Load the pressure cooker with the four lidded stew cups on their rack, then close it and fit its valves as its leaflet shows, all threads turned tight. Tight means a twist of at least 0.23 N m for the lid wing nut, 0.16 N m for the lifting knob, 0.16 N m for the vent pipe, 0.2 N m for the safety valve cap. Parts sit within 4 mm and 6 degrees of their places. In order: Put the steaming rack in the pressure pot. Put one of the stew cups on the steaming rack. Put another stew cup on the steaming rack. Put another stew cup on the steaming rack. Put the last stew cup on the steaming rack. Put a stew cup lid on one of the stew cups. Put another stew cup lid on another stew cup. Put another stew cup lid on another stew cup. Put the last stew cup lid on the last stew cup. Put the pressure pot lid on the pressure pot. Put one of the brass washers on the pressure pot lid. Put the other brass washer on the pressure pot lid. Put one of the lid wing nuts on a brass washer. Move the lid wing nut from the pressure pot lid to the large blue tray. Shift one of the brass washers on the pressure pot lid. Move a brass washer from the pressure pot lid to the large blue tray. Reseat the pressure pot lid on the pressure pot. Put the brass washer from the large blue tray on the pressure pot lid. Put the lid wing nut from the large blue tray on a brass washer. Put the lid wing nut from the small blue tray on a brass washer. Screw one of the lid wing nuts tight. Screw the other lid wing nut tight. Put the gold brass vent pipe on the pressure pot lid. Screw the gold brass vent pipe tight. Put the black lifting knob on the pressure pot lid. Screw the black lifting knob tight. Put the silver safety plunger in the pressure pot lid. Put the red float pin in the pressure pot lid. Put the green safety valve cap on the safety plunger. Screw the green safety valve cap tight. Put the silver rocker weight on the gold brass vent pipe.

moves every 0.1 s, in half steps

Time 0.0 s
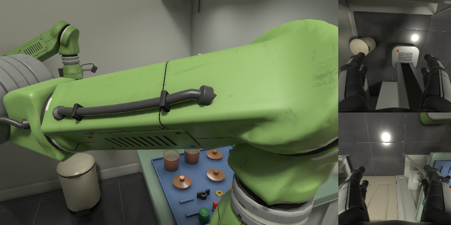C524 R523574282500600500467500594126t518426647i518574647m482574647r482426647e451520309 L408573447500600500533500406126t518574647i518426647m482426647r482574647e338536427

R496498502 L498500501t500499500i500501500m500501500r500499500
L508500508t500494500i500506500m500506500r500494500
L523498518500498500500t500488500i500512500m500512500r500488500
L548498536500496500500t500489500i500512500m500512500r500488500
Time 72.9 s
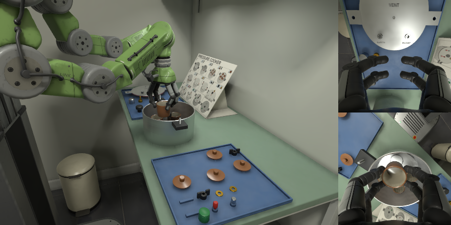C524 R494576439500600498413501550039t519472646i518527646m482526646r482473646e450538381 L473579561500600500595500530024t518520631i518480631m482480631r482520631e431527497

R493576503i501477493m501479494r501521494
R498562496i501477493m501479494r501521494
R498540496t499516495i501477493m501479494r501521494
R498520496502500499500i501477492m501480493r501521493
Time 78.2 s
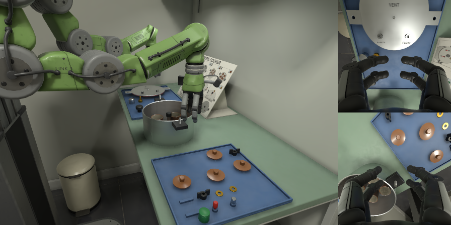C524 R522576417499600500480500402055t518465646i518535646m482535646r482464646e459527374 L473579561500600500595500530024t518520631i518480631m482480631r482520631e431527497

R558552453501390497500
R558570453499392498500
R555580457499396498500
R547580462501406497500
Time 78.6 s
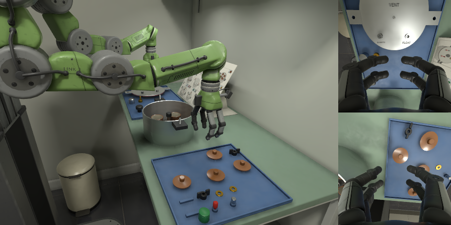C524 R534589408499600500553500415055t518465646i518535646m482535646r482464646e466528373 L473579561500600500595500530024t518520631i518480631m482480631r482520631e431527497

R532564473501436497500
R515544485501468497500
R506522493
R500510496501498497500
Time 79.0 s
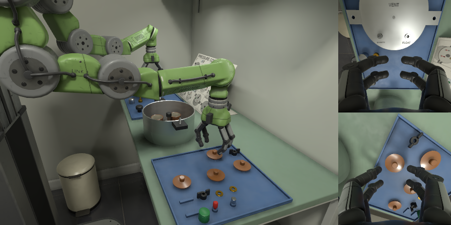C524 R539600404499600500576500435055t518465646i518535646m482535646r482464646e469530372 L473579561500600500595500530024t518520631i518480631m482480631r482520631e430527497

hold
hold
hold
R498506496t500502500i500497500m500497500r500503500
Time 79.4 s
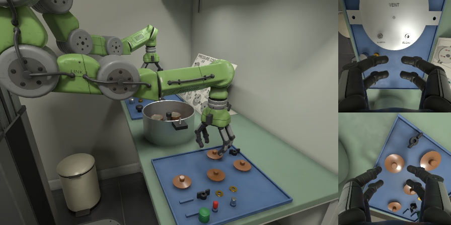C524 R539600404500600500576500435055t518465646i518535646m482535646r482464646e469530372 L473579561500600500595500530024t518520631i518480631m482480631r482520631e430527497

R496514495t500505500i500495500m500495500r500505500
R496524495
R497528497t500505500i500495500m500495500r500505500
R498524496t500505500i500495500m500495500r500505500
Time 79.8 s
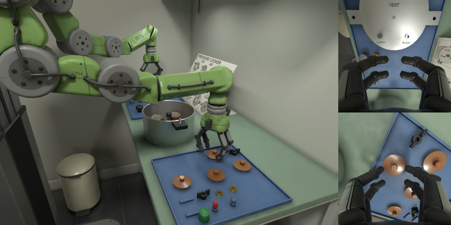C524 R539604404500600500576500435045t518470646i518531647m482531646r482469646e469532372 L473579561500600500595500530024t518520631i518480631m482480631r482520631e430527497

R498518496t500505500i500495500m500495500r500505500
R499510498t500505500i500495500m500495500r500505500
Rt500505500i500495500m500495500r500505500
Rt500505500i500495500m500495500r500505500
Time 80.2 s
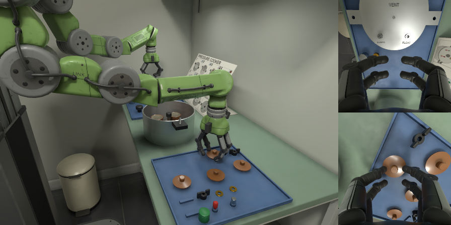C524 R539607404500600500576500435033t518476646i518525647m482525646r482475646e469533372 L473579561500600500595500530024t518520631i518480631m482480631r482520631e430527497

Rt500505500i500495500m500495500r500505500
Rt500505500i500495500m500495500r500505500
Rt500504500i500495500m500495500r500505500
Rt500504500i500495500m500495500r500505500
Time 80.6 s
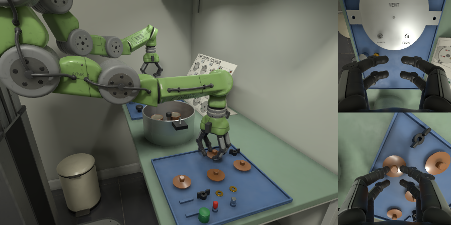C524 R539607404500600500576500435020t518483646i518518647m482518646r482482646e469533372 L473579561500600500595500530024t518520631i518480631m482480631r482520631e430527497

Rt500504500i500495500m500495500r500505500
Rt500504500i500495500m500495500r500505500
Rt501500500i500495500m500495500r500505500
Rt500499500i500495500m500495500r500505500
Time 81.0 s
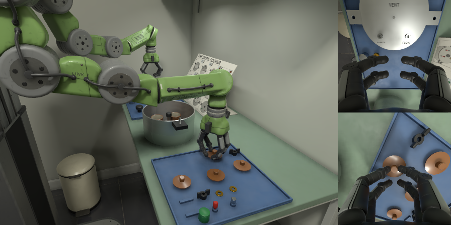C524 R539607404500600500576500435015t519484647i518515647m482513647r482487647e469533372 L473579561500600500595500530024t518520631i518480631m482480631r482520631e431527497

Ri500499500m500495500r500505500
Rm500495500r500505500
R497500497501498502500m500495500r500505500
Rm500495500r500505500
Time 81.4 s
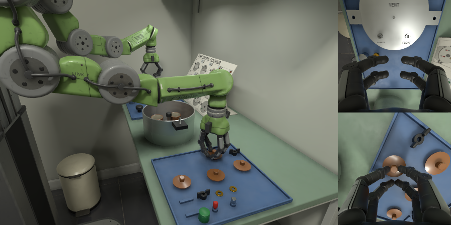C524 R539607404500600500576500435016t518483647i518515647m482508647r482492647e469533372 L473579561500600500595500530024t518520631i518480631m482480631r482520631e431527497

Rt500507498i500490497m500493497r500507497
Rt500512495i500482492m500485492r500515492
Rt500517493i500475488m500479487r500521487
hold
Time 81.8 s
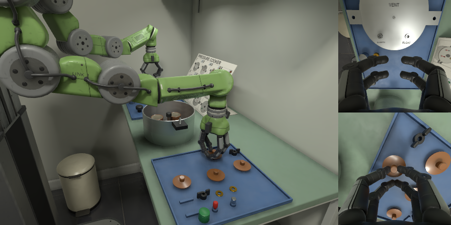C524 R539607403500600500577500436011t518486646i518513646m482505646r482495646e469533372 L473579561500600500595500530024t518520631i518480631m482480631r482520631e430527497

R499494498t500516493
R499486498m500480489r500520489
R499476498
R499470498
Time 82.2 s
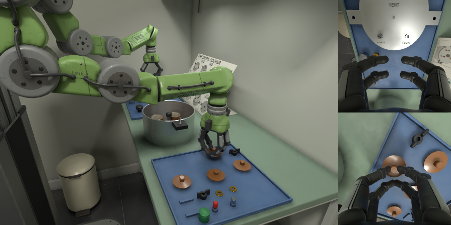C524 R539604404500600500577500436011t518486646i518513646m482505645r482495645e469532372 L473579561500600500595500530024t518520631i518480631m482480631r482520631e430527497

R499470498
R498476496
hold
R499494498
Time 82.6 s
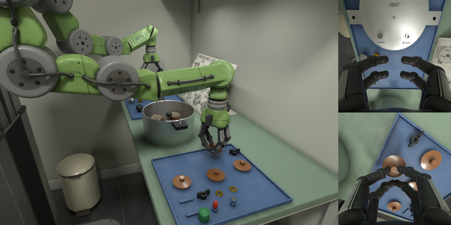C524 R539600403500600500577500436011t518486646i518513646m482505645r482495645e468531372 L473579561500600500595500530024t518520631i518480631m482480631r482520631e430527497

R499498498
hold
R497496499
R492486506
R486472517499498498500
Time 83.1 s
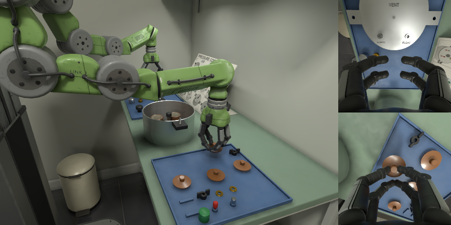C524 R538599404500600500577500436011t518486646i518513646m482505645r482495645e468530372 L473579561500600500595500530024t518520631i518480631m482480631r482520631e430527497

R476452530499496498500
R467434545500494500500
R458418559501492502500
R449414570501490502500
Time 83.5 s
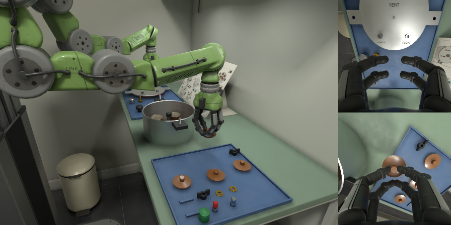C524 R533587413501600500579500439011t518486646i518513646m482505645r482495645e465526375 L473579561500600500595500530024t518520631i518480631m482480631r482520631e430527497

R442422579500490500500
R437438588500490500500
R433466594501488502500
R430486600501486502500
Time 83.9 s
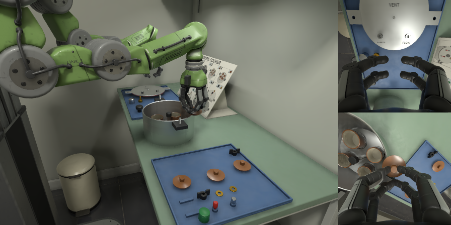C524 R521574431501600500584499445011t518486646i518513646m482505645r482495645e461521381 L473579561500600500595500530024t518520631i518480631m482480631r482520631e431527497

R427502603501486502500
R430506600501486502500
R437514588501488502500
R447520570502490499500
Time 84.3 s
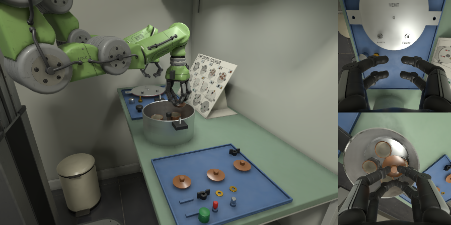C524 R507576452500600499588500453011t518486646i518513646m482505645r482495645e459520392 L473579561500600500595500530024t518520631i518480631m482480631r482520631e431527497

R466524543502494499500
R483524520
R495516504
R499508498
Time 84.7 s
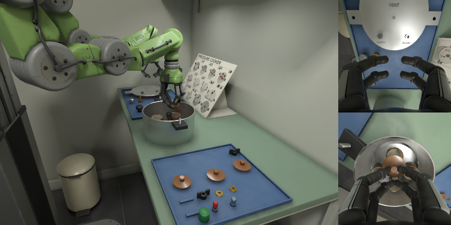C524 R503581459500600499590499456011t518486646i518513646m482505645r482495645e458522396 L473579561500600500595500530024t518520631i518480631m482480631r482520631e431527497

hold
hold
hold
hold
hold
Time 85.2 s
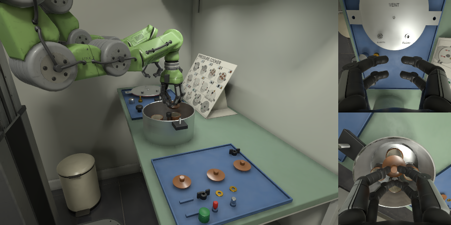C524 R503581459500600500590500456011t518486646i518513646m482505645r482495645e458522395 L473579561500600500595500530024t518520631i518480631m482480631r482520631e431527497

R500510500
R502522504
R503528507
R507528510
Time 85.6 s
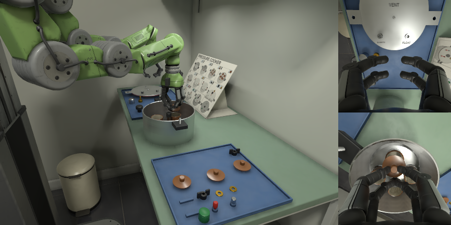C524 R504586460500600499590500456011t518486646i518513646m482505645r482495645e459524397 L473579561500600500595500530024t518520631i518480631m482480631r482520631e431527497

R506528508502500499500
R502528506
R501520502
R499512498
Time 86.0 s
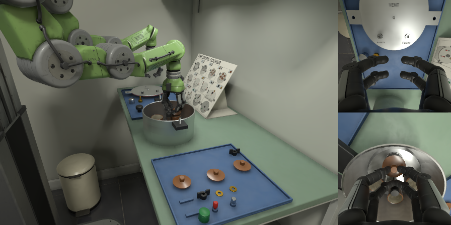C524 R505591462500600500590500456011t518486646i518513646m482505645r482495645e460525398 L473579561500600500595500530024t518520631i518480631m482480631r482520631e430527497

R499506498
R498508496
R498510496
R498510496
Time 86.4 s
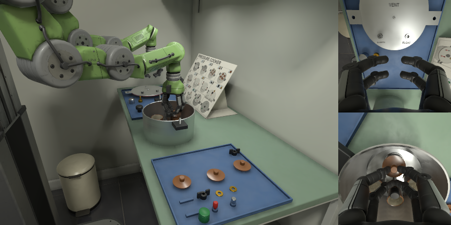C524 R505593462500600500590500456011t518486646i518512646m482505645r482495645e460526398 L473579561500600500595500530024t518520631i518480631m482480631r482520631e431527497

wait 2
Rt500513495i500483493m500485492r500515492
Rt500504499i500494498m500495498r500505498
R498500496t500499500i500501500m500501500r500499500
Rt500499500m500501500r500499500
Rt500498500i500502500m500501500r500499500
R498498496t500498500i500502500m500502500r500498500
R498496496t500494500i500506500m500507500r500493500
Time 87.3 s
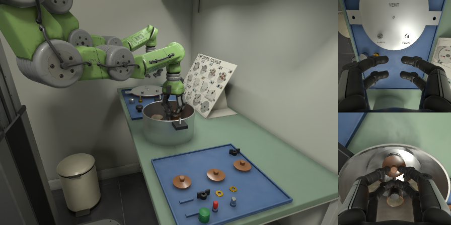C524 R505593462500600500590500456015t518483647i518515646m482507646r482492646e460526398 L473579561500600500595500530024t518520631i518480631m482480631r482520631e431527497

R499490498t500489499i500513500m500516500r500484500
R499476498t500487499i500514500m500519500r500481500
R498460496t500493500i500509500
R500442489
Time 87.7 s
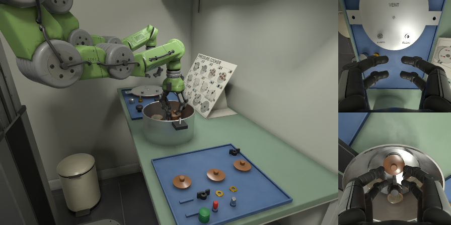C524 R505590462500600500590500456040t518471646i518527646m482523646r482477646e460525398 L473579561500600500595500530024t518520631i518480631m482480631r482520631e431527497

R502432475501502502500
R510436441500512500500m500502500
R514448405498522501500
R518460379498530501500
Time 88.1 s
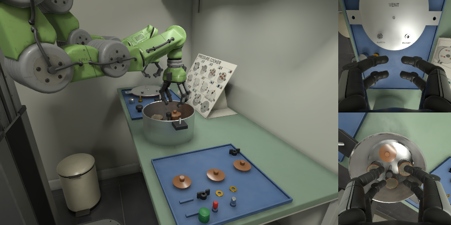C524 R506577451501600501586500449042t518470647i518529646m482529646r482472646e458522390 L473579561500600500595500530024t518520631i518480631m482480631r482520631e431527497

R522468369498530501500
R523482366496532502500
R522492369496530502500e484520437
R520502378496528502500e484530446
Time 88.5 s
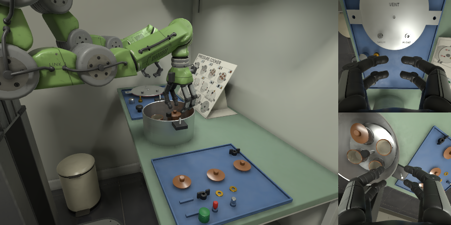C524 R511572425500600501573500432042t518470647i518529646m482529646r482472646e453524375 L473578561500600500595500530024t518520631i518480631m482480631r482520631e431527497

R516508395498524501500 Le502494499
R513506423498518501500
R508506447498512501500e496508485
R503506472
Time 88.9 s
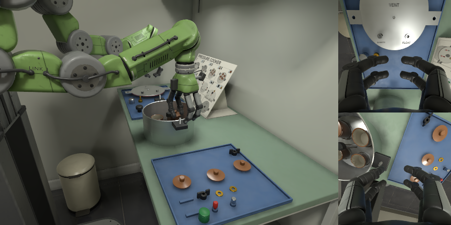C524 R513574409500600501563501423042t518471647i518529646m482529646r482472646e449528367 L473579561500600500595500530024t518520631i518480631m482480631r482520631e431526497

R500500489498502501500
hold
hold
hold
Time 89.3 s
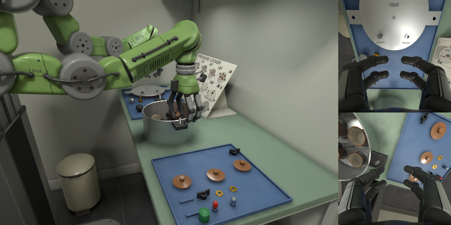C524 R513574408500600500563500422042t518470647i518529646m482529646r482472646e449528367 L473579561500600500595500530024t518520631i518480631m482480631r482520631e431527497

hold
R498496496 L498492496
R499482498e503482503 L498480496e503482501
R499464498e503466503 L499464498e503464501
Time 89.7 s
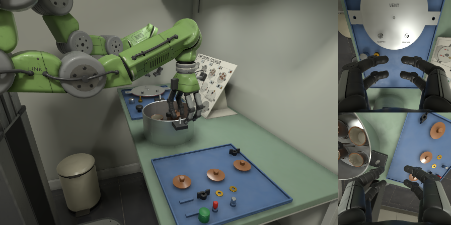C524 R513571408500600500563500422042t518470647i518529646m482529646r482472646e450527367 L473576561500600500595500530024t518520631i518480631m482480631r482520631e431526497

R499452498e503454503 L499452498e503454501
R498454496e503456501 L498454496e503456501
R498464496e503462501 L498462496e503460501
R498478496 L498478496
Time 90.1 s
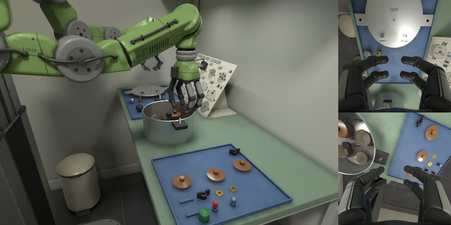C524 R513563407500600500563500422042t518471647i518529646m482529646r482472646e450518367 L473568561500600500595500530024t518520631i518480631m482480631r482520631e431517497

R499494498
hold
R499498498
hold
